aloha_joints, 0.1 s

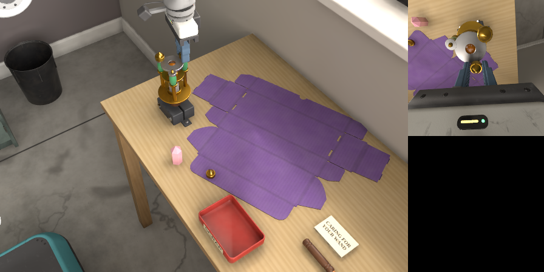R joints 0 47 66 0 66 -167, 735 -1 202, 0 1 -100, 23 97 1, 23. Torso joints 482. Camera 292 -730 926, 36 51 -78, 82 -58 -1
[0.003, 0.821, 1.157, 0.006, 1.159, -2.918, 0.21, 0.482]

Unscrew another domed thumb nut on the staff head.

[0.002, 0.820, 1.161, -0.002, 1.155, -2.921, 0.16, 0.482]
